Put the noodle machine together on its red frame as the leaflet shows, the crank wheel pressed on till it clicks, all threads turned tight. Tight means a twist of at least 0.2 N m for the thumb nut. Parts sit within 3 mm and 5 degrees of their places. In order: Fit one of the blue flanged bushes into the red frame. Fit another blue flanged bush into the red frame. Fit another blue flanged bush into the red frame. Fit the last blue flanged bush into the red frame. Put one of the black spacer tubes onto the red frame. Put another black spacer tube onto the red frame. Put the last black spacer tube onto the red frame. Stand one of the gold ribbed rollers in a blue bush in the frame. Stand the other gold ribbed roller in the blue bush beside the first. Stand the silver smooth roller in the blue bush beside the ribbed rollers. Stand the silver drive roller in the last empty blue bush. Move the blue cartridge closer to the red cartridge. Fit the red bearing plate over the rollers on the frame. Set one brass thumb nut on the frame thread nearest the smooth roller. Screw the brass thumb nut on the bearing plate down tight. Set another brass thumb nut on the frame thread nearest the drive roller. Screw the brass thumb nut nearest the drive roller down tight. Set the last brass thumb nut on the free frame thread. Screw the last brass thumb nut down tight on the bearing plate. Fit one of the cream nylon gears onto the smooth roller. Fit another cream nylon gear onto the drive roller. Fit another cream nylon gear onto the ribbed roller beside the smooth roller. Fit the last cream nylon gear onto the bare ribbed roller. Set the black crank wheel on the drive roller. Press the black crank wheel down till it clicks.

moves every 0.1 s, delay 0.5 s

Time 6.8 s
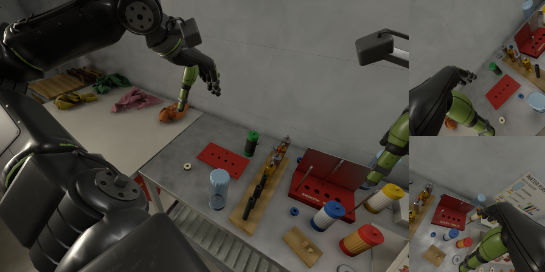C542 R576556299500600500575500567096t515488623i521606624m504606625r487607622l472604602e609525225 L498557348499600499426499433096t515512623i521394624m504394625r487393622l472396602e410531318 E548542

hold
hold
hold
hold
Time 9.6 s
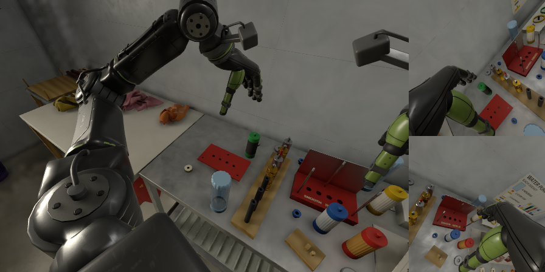C542 R576556299500600500575500567096t515488623i521606624m504606625r487607622l472604602e607525226 L526560347504600493417499444096t515512623i521394624m504394625r487393622l472396602e439553347 E548542

hold
hold
hold
L500498498
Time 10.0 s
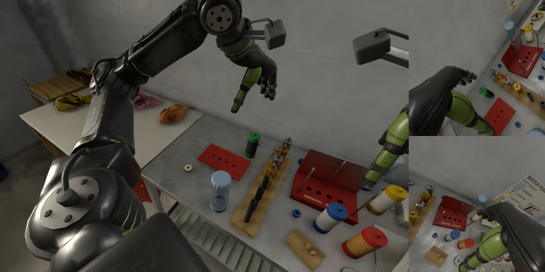C542 R575556299500600500575500567096t515488623i521606624m504606625r487607622l472604602e607525227 L532558345500600499415499447096t515512623i521394624m504394625r487393622l472396602e448548350 E548542

hold
L500498498
L500497497
hold
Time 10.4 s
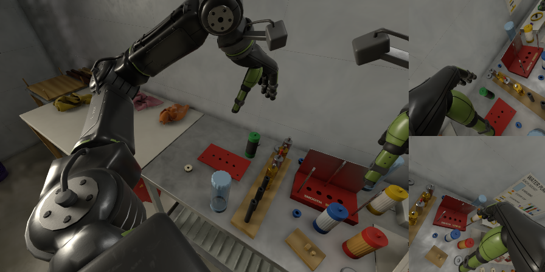C542 R575556299500600500574500567096t515488623i521606624m504606625r487607622l472604602e607525227 L532558345500600500415500447096t515512623i521394624m504394625r487393622l472396602e448548349 E548542

hold
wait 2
R499500498500500501500
R496501498500500504500
R494503498501500507500e502503498
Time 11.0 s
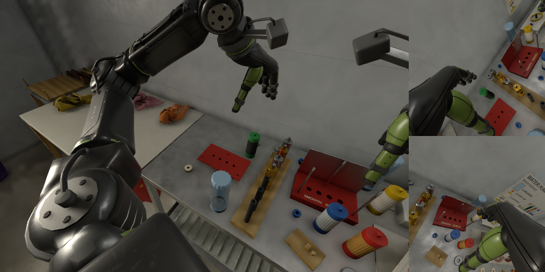C542 R575556299500600500575500567096t515488623i521606624m504606625r487607622l472604602e607525227 L532557345500600500415500447096t515512623i521394624m504394625r487393622l472396602e448547350 E548542

R491505498501500510500e503503496
R488506497501500512500e504503495
R485506496501500516500e506505493
R482505495501501519500e507507492
R479504494501502522500e507508491
R476502494501503525500e508508489
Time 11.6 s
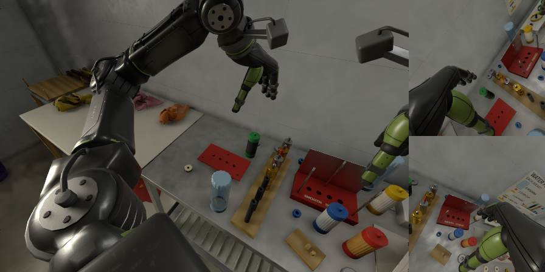C542 R574557299495600500574504567096t515488623i521606624m504606625r487607622l472604602e607526226 L532557345500600500415500447096t515512623i521394624m504394625r487393622l472396602e448547349 E548542

R474498494501504529500e508509488
R473493493500505532500e509511486
R472488492499507535500e509511485
R473481492498509537500e509512484
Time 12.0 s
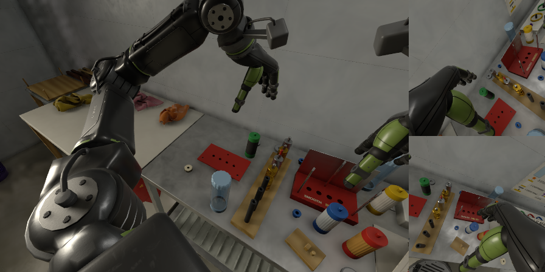C542 R567560298472596501572520566096t515488623i521606624m504606625r487607622l472604602e610528223 L532557345500600500415500447096t515512623i521394624m504394625r487393622l472396602e448547350 E548542

R476474493497511541500e509513482
R482467494495512543500e509514481
R489460496493514545500e508514481
R497456499492516548500e508514477
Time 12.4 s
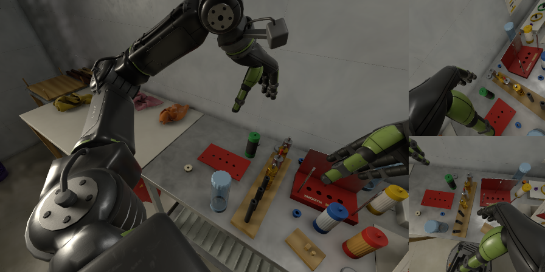C542 R554558296436576505562548563096t515488623i521606624m504606625r487607622l472604602e613531218 L532557345500600500415500447096t515512623i521394624m504394625r487393622l472396602e448547350 E548542

R508453501490518550500e507515476
R521451503487518552500e506515476
R534454505486518553500e505516476
R545460505484518554500e504517475
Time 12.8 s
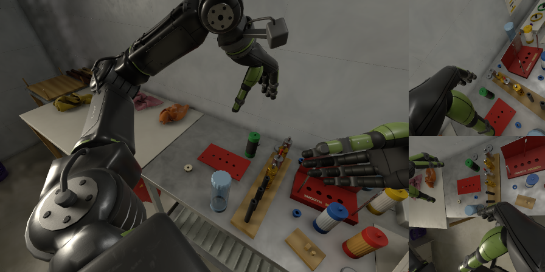C542 R543546295405528516532579552096t515488623i521606624m504606625r487607622l472604602e617536211 L532557345500600500415500447096t515512623i521394624m504394625r487393622l472396602e448547350 E548542

R551467501482515555500e503520476
R552475495481510556500e502525477
R552484491481505557500e500527478
R551493488481502556500
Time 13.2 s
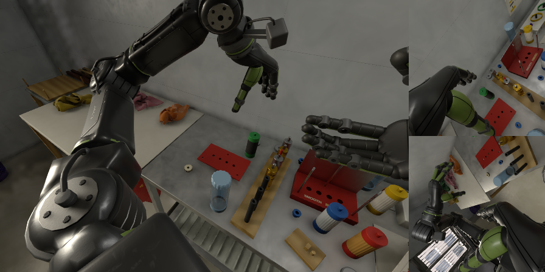C542 R546524297416464541479591537096t515488623i521606624m504606625r487607622l472604602e620542201 L532557345500600500415500447096t515512623i521394624m504394625r487393622l472396602e448547350 E548542

R553499489481502556500
R556505493480506555500
R554508498480510550500
R550511499481514544500
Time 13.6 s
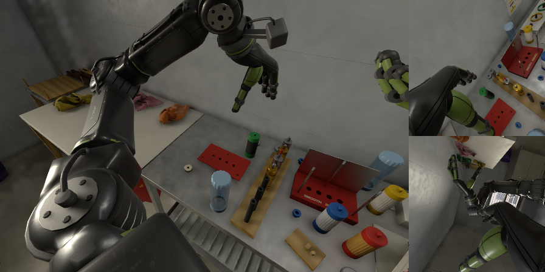C542 R569508299475433570422557527096t515488623i521606624m504606625r487607622l472604602e621550190 L532557345500600500415500447096t515512623i521394624m504394625r487393622l472396602e448547350 E548542

R545516497482515540500
R540520493483515538500
R534524488483515538500
R528527483484516537500
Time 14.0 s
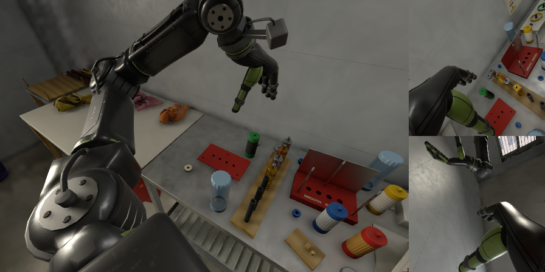C542 R594509296529459586404487526096t515488623i521606624m504606625r487607622l472604602e620558180 L532557345500600500415500447096t515512623i521394624m504394625r487393622l472396602e448547350 E548542

R522529479485516535500
R517529476485515532500
R512528474485515530500
R507527472486515529500
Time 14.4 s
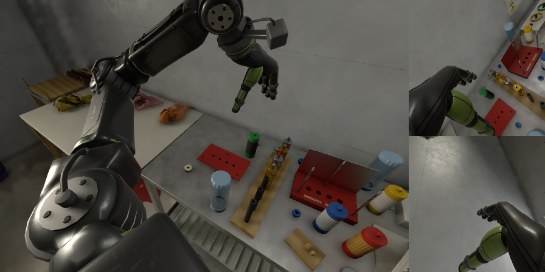C542 R616518295557511582435445553096t515488623i521606624m504606625r487607622l472604602e619555175 L532557345500600500415500447096t515512623i521394624m504394625r487393622l472396602e448547350 E548542

R502525471487515526500
R499523470487515524500
R496521470488514521500
R494518470488513519500
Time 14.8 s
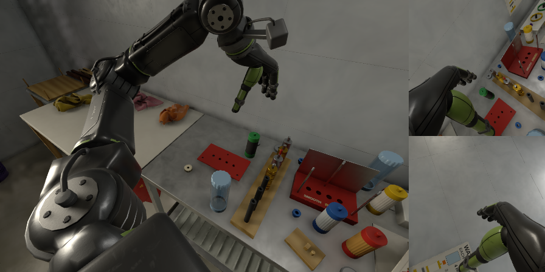C542 R626533286555558560482438576096t515488623i521606624m504606625r487607622l472604602e618553172 L532557345500600500415500447096t515512623i521394624m504394625r487393622l472396602e448547350 E548542

R493515472489512517500
R493512474490511515500
R493510476490510513500
R493508478491508510500
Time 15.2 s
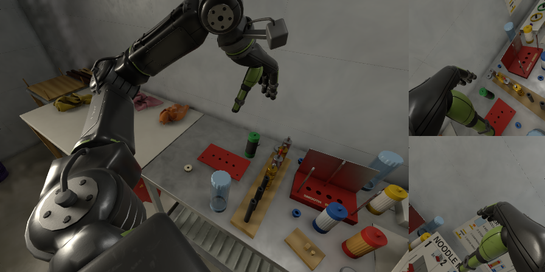C542 R627545273536586536523455586096t515488623i521606624m504606625r487607622l472604602e617550169 L532557345500600500415500447096t515512623i521394624m504394625r487393622l472396602e448547350 E548542

R493506481492507509500
R494505484494506507500
R495503487495505505500
R496502490496503504500
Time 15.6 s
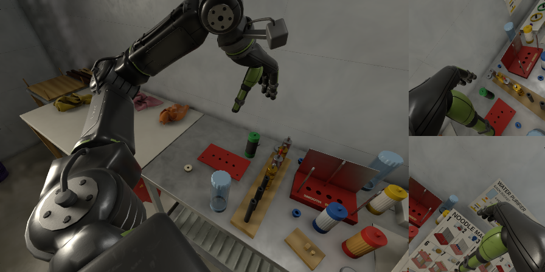C542 R624553261516597516548478585096t515488623i521606624m504606625r487607622l472604602e617549166 L532557345500600500415500447096t515512623i521394624m504394625r487393622l472396602e448547350 E548542

R497500494
R498499497499501501500
hold
hold
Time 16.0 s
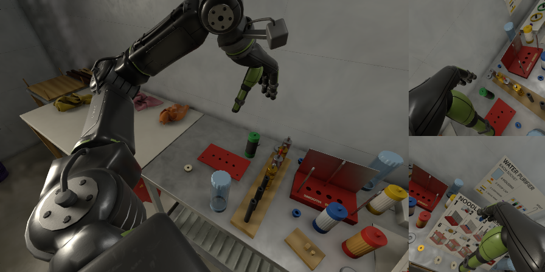C542 R621557252504600504559495581096t515488623i521606624m504606625r487607622l472604602e616548165 L532557345500600500415500447096t515512623i521394624m504394625r487393622l472396602e448547350 E548542

hold
hold
hold
R499499499
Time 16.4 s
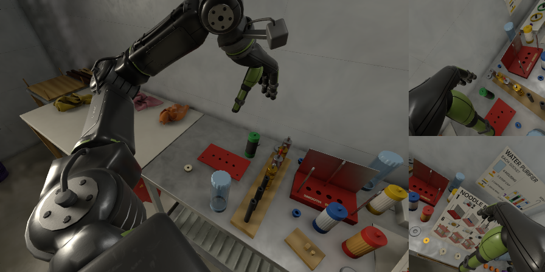C542 R619557249500600500561500579096t515488623i521606624m504606625r487607622l472604602e616547165 L532557345500600500415500447096t515512623i521394624m504394625r487393622l472396602e448547350 E548542

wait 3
Li499500500m500510500r500504501
Li497500500m500534493r500524499l501512505
Li495500500m501554471r501557481l505543504
Li495500500m502548457r502559455l507562480
Lm502525463r502536452l505549456
Lm501507481r501510469l502521458
Lm500502493l500502477
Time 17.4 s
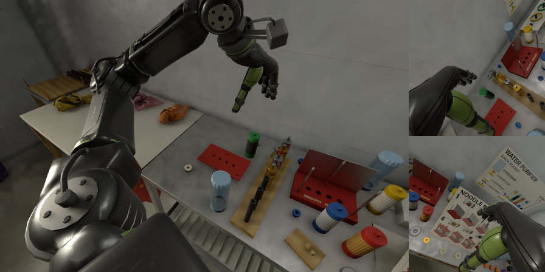C542 R619557249500600500562500579096t515488623i521606624m504606625r487607622l472604602e616547165 L532557345500600500415500447096t515512623i520394624m504401625r487396622l472396603e448547350 E548542

Lm500501494r501500498
Lm500500496r501500498l501499497
Rm500499500 Lr500500498
Ri498500500m500488501r500494501l500499501 Lr500500496
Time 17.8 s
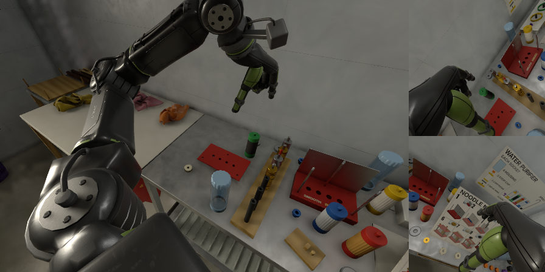C542 R619557249500600500562500579096t515488623i521606624m504606625r487607622l472604602e616547165 L532557345500600500415500447072t515512623i515395624m506456581r489460576l479463574e448547350 E548542

Ri496500500m500457488r500467498l502482507
Ri495500500m501442464r502439474l505451500
Rm502458455r502446453l507438474
Ri498500500m502482467r504471452l505458454
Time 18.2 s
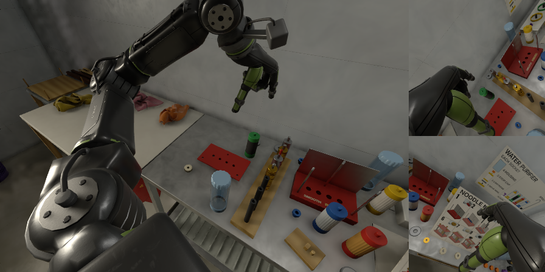C542 R619557249500600500562500579096t515488623i521606624m504606625r487607622l472604602e616547165 L532557345500600500415500447072t515512623i515395624m506456575r490460570l479462561e448547350 E548542

Rm501496486r502493474l503486460
Rm500498493r500499492
Rm500499495r500501495l501500495
Rl501500498
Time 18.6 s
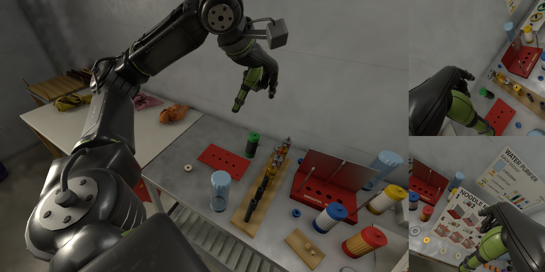C542 R619557249500600500562500579076t515488623i517605624m505552601r486554607l474566608e616547165 L532557345500600500415500447072t515512623i515395624m506456575r490460567l479461560e448547350 E548542

Rr500500498
Rr500500499
hold
hold
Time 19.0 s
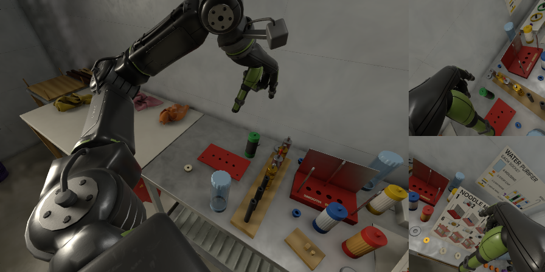C542 R619557249500600500562500579072t515488623i515605624m506544576r490539570l478539561e616547165 L532557345500600500415500447072t515512623i515395624m506456575r490460567l479461560e448547350 E548542

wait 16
E490501
E465501
E431502
E399503
E379504
E374504
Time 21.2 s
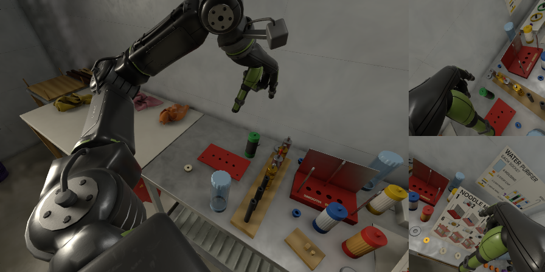C542 R619557249500600500562500579072t515488623i515606624m506543574r490540567l479539560e616547165 L532557345500600500415500447072t515512623i515395624m506456575r490460567l479461560e448547350 E548542

E387504
E416503
E451502
R500498498
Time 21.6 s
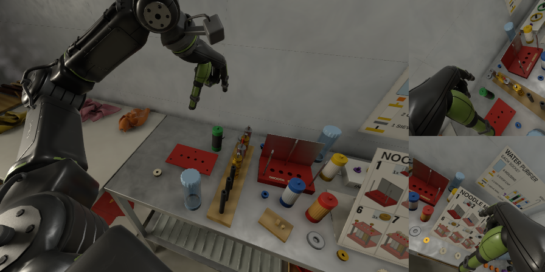C543 R608557283500600500536500593072t515488623i515606624m506543574r490540567l479539560e630547201 L497557349500600500434500425072t515512623i515395624m506456575r490460567l479461560e415547329 E531542

hold
hold
hold
hold
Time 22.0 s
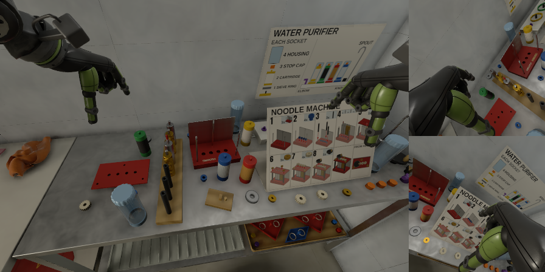C544 R574557325500600500491500600072t515488623i515606624m506543574r490540567l479539560e629547261 L445556335500600500475500403072t515512623i515395624m506456575r490460567l479461560e380547281 E505543

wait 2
R496482499501495499500t500508502i500493502
R490468500503489498500t500512502i500489502
R474479503503485497500t500512501i500487501
R460502506503484497500t500510500i500489500
R454522506504484497500t500509499i500490499
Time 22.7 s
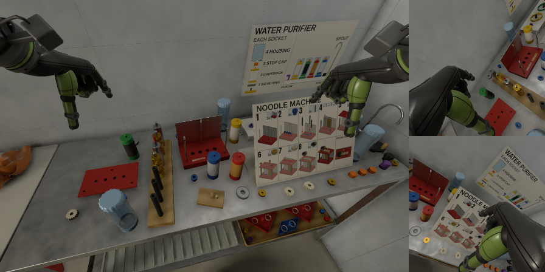C544 R569556328500600500486500599072t515488623i515606624m506543574r490540567l479539560e628547267 L440556332500600500479500402072t515512623i515395624m506456575r490460567l479461560e378547275 E502544

R456532506504484497500t500510500i500489500
R459537505504484497500t500511500i500488500
R460538505504483497500t500511500i500493500
R460537505504483497500t500509500i500495500
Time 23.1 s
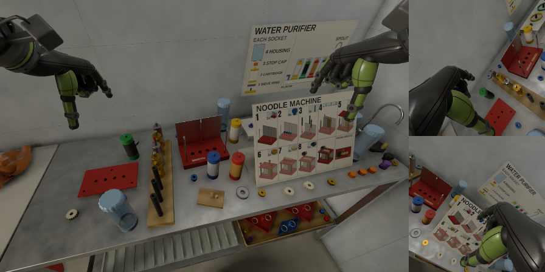C544 R564548329502600503473498596055t515499625i515594626m506543574r490540567l479539560e624544273 L439556332500600500479500402072t515512623i515395624m506456575r490460567l479461560e378547275 E502544

R459536505503484497500t500502499i500495499r500500499
R459537505503484497500t501516497i502479496m500500498r500500497l500501498
R460537505504484497500t500505499i500494499m500501500r500500499l500500499
R460536505504484498500t501520496i501483496m500500498r500500498l500500498e479517517
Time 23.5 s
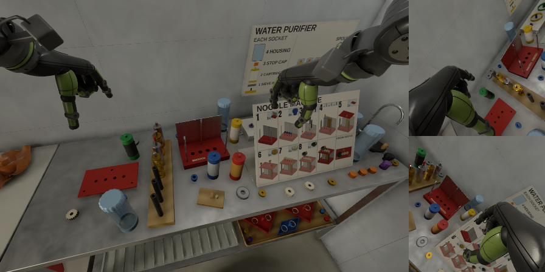C544 R546561332506599509451495587036t515511625i515580626m506543574r490540567l479539560e619548282 L440556332500600500479500402072t515512623i515395624m506456575r490460567l479461560e378547275 E502544

R460536506504484498500t499493501i498511502m500500501r500500501l500500501
R461536506504484497500t499491502i499511502
R461537505504484497500
R462539505504484497500r500500501
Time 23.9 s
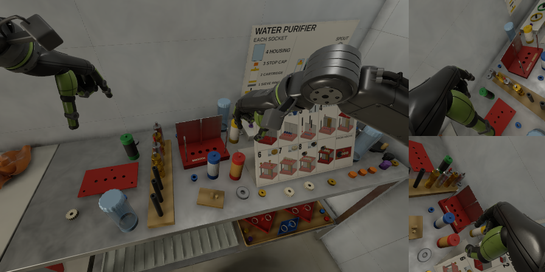C544 R528577335509598515430495572020t515521624i516569624m506543574r490540565l479539559e610556291 L440556332500600500479500402072t515512623i515395624m506456575r490460567l479461560e378547275 E502544

R466542504504484497500
R473546503504484498500
R481548502504484498500
R489546501503486498500
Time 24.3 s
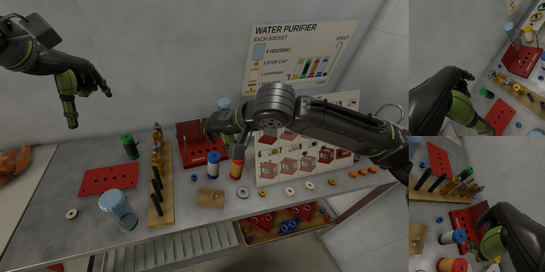C544 R510593339509597523415495552017t515525624i515569625m506543574r490540565l479539559e599563299 L440556332500600500479500402072t515512623i515395624m506456575r490460567l479461560e378547275 E502544

R496538500503489498500
R499522500502493499500
R500506499
R501499499
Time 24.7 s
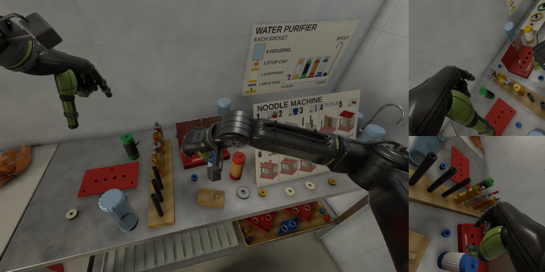C544 R495612341507595530405498530024t515520625i515573625m506543574r490540566l479539559e589573303 L440556332500600500479500402072t515512623i515395624m506456575r490460567l479461560e378547275 E502544

hold
hold
hold
hold
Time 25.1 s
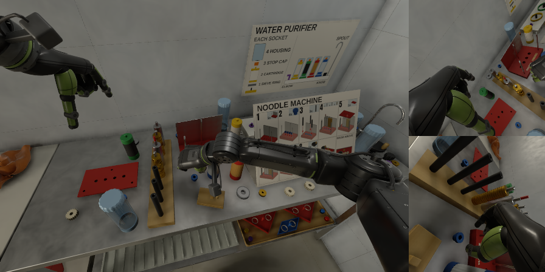C544 R492628342505594534401500513024t515520625i515573625m506543574r490540566l479539560e586580302 L440556332500600500479500402072t515512623i515395624m506456575r490460567l479461560e378547275 E502544

R502498499
hold
hold
hold
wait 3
